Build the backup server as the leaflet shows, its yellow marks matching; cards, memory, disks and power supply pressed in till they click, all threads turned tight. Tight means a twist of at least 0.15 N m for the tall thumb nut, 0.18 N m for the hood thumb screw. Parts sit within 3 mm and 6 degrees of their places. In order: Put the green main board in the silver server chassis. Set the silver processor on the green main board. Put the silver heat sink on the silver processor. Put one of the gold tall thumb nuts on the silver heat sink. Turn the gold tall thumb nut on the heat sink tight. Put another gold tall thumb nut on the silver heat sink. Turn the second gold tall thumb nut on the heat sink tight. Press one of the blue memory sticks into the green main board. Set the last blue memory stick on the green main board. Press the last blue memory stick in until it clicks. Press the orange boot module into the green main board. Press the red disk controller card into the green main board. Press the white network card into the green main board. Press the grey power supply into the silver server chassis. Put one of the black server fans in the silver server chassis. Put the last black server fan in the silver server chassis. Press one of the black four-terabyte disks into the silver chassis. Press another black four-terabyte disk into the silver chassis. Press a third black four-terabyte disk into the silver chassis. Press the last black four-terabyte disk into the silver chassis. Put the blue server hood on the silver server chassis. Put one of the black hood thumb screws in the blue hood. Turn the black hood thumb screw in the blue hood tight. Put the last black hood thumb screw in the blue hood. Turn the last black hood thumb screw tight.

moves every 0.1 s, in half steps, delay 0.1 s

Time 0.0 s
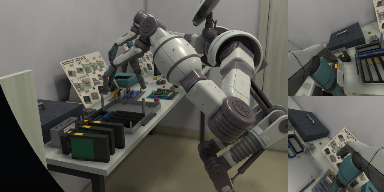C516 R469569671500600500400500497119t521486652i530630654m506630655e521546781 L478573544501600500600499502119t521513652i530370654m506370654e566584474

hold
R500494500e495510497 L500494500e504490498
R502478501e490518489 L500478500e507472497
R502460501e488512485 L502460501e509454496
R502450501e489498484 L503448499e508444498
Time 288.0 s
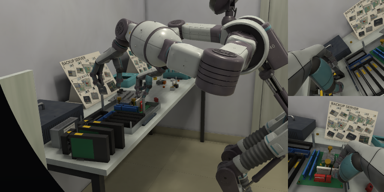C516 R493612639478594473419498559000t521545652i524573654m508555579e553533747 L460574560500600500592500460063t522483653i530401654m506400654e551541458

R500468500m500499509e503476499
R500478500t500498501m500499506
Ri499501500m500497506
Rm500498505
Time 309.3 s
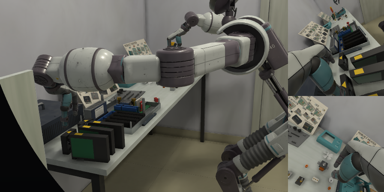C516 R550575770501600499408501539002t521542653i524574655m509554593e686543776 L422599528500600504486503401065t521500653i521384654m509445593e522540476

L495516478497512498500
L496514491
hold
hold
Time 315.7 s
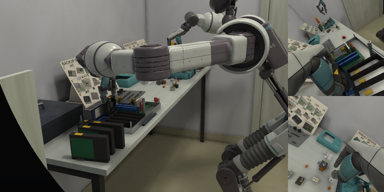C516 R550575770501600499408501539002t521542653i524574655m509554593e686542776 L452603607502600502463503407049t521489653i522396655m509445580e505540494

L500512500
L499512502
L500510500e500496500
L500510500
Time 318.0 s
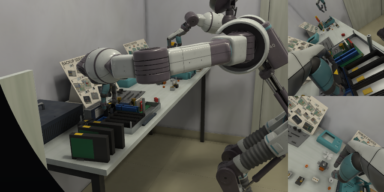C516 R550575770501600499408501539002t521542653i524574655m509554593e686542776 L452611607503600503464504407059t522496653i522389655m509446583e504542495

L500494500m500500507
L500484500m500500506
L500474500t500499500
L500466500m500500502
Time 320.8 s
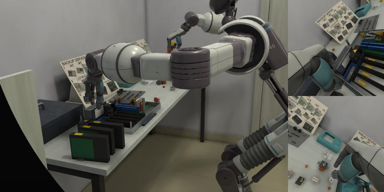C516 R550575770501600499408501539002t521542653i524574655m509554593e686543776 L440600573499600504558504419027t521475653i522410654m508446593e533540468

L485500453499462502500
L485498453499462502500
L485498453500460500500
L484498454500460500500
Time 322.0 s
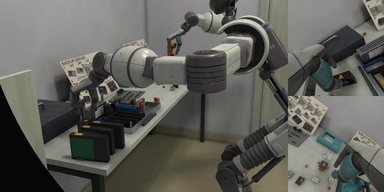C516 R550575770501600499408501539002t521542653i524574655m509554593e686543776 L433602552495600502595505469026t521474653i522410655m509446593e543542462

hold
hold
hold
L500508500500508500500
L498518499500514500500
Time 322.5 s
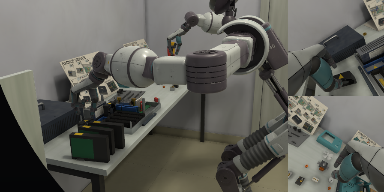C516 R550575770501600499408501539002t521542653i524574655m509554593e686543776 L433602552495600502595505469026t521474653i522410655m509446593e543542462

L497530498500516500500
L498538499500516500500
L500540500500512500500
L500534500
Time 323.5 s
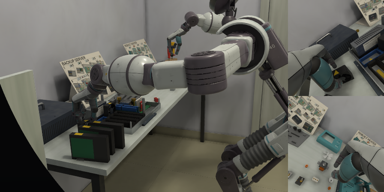C516 R550575770501600499408501539002t521542653i524574655m509554593e686543776 L432612552496600503590505457026t521474653i522410655m509446593e543543462

Lt500494500
Lt500496500i500505500
Lt500496500i501505500
Lt500496500i501505500
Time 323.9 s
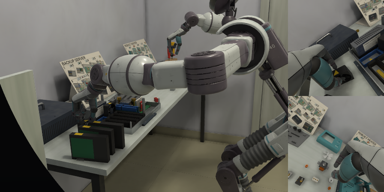C516 R550575770501600499408501539002t521542653i524574655m509554593e686543776 L432612552496600503590505457017t521468653i522415655m509446593e543543462

Lt500496500i501505500
Lt500496500i500505500
Lt500496500i500505500
Lt500495499i500505499
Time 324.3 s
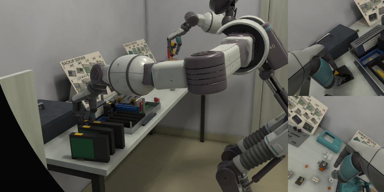C516 R550575770501600499408501539002t521542653i524574655m509554593e686543776 L432612552496600503590505457011t521464653i523420655m509446593e543543462

Lt502483494i503517494m500500497
Lt503471489i505528488m500501496
Lt504467487i506532486
Lt504467487m500500496
Lm500500496
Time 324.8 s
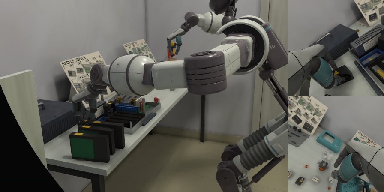C516 R550575770501600499408501539002t521542653i524574655m509554593e686543776 L432612552496600503590505457007t521462653i524423654m509446589e543543462

Lm500500496
Lm500500496
L500490500
L500472500m500500496
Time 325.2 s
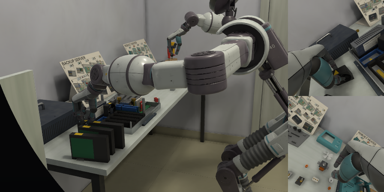C516 R550575770501600499408501539002t521542653i524574655m509554593e686543776 L432612552496600503590505457007t521462653i524423654m509446585e543543462

L500450500
L502428501m500499497
L504418512501498498500
L511420535499496497500
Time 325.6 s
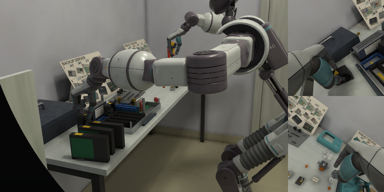C516 R550575770501600499408501539002t521542653i524574655m509554593e686543776 L432603552495600503590505457007t521462653i524423654m509446581e544542462

L518434561498494499500m500499499
Re499500502 L525456584498492499500e460484522
L529476594500490500500e451482526
L528486598500490500500e445484532
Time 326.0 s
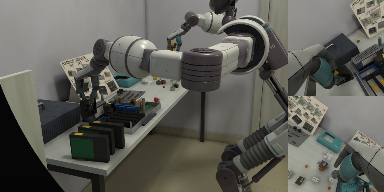C516 R550575770501600499408501539002t521542653i524574655m509554593e686543776 L436589563496600502592504461007t521462652i524423654m509444579e539540464

L530506592498490499500e444490536
L527522585498492499500e446492537
L522544563501494498500e460496529
L510558532
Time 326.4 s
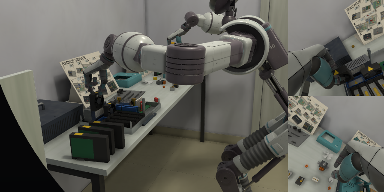C516 R550575771501600500408501539002t521542653i524574655m509554593e686543776 L442590582496600501595504468007t521461652i524423654m509444579e528537472

L503558507
L501546498
L501528498
L500512500
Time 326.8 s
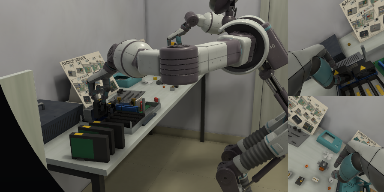C516 R550575770501600499408501539002t521542653i524574655m509554593e686543776 L444601586497600502595504469007t521461652i524423654m509444579e525539474

hold
hold
hold
L501502498
L501506498
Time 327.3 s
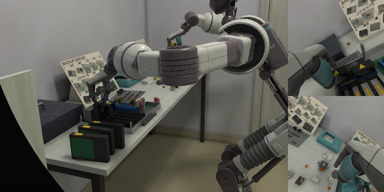C516 R550575770501600499408501539002t521542653i524574655m509554593e686543776 L444602586496600502595504469007t521461652i524423654m509444579e525539474

L501510498499498502500
L501512498
L500512500
L498510499
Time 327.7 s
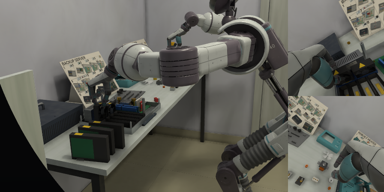C516 R550575770501600499408501539002t521542653i524574655m509554593e686543776 L444604586496600502595505470007t521461652i524423654m509444579e525540474

L500510500
L500510500
L500510500
L500510500
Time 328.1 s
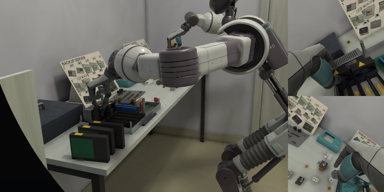C516 R550575770501600499408501539002t521542653i524574655m509554593e686543776 L444607585496600502595505470007t521462652i524423654m509444579e525540474

L500510500
L500506500
L500502500
hold
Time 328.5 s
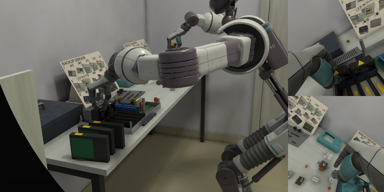C516 R550575770501600499408501539002t521542653i524574655m509554593e686543776 L444609585496600502595505470007t521462652i524423654m509444579e525541474

hold
Lt503480494i503519494
L500500500t500497499i500503499
Lt500501500i500499500
hold
Lt500501500
Li500500499
Lt500503500i499497500
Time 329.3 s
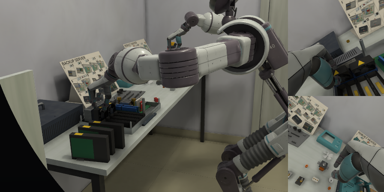C516 R550575770501600499408501539002t521542653i524574655m509554593e686543776 L444609585496600502595505470011t521464653i524421655m509444579e525541474

hold
Lt501503500i500497500m500500501
Li500497500
L500496500t500501500i500497500
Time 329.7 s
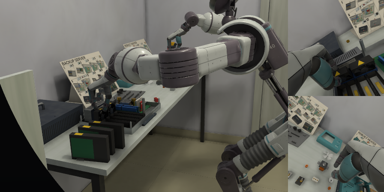C516 R550575770501600499408501539002t521542653i524574655m509554593e686543776 L444609585496600502595505470015t521467653i523419654m509444579e525541474

L500484500
L500472500i500497501
L500462500i500499501m500501504
L500460500m500500507
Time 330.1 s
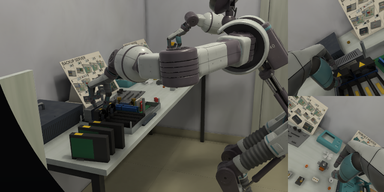C516 R550575770501600499408501539002t521542653i524574655m509554593e686543776 L444605585496600502595505470017t521468653i523416655m509444580e525540474

L500464500i499500500m500500507e497484501
Re502498501 L500474500m500500507e497488501
L500484500m500500503
Lm500500503
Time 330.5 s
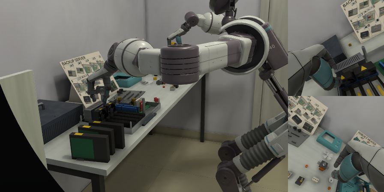C516 R550574771501600499408501539002t521542653i524574655m509554593e686543776 L444598586495600502595505470017t521468653i523416655m509445589e525538473

Lm500500502
hold
Lm500500502 B503500500
B513500500
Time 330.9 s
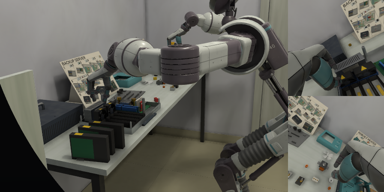C516 R550575770501600499408501539002t521542653i524574655m509554593e686543776 L444598585496600502595505470017t521468653i523416655m509445591e526538473

B529500501
B544500501
B552500501
B551500501
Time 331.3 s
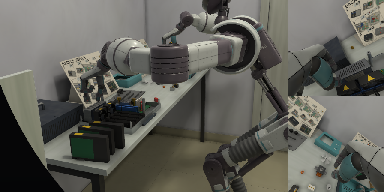C516 R538574775500600500408501539002t521542653i524574655m509554593e676543780 L432597590495600502595505470017t521468653i523416655m509445592e517538477

B542500501
L507494497500500500500 B527500501
hold
hold
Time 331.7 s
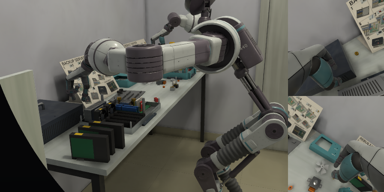C516 R521575782502600499408502538002t521542653i524574655m509554593e659543787 L416599596497600501595504470017t521468653i523416655m509445592e500538484

hold
hold
hold
hold
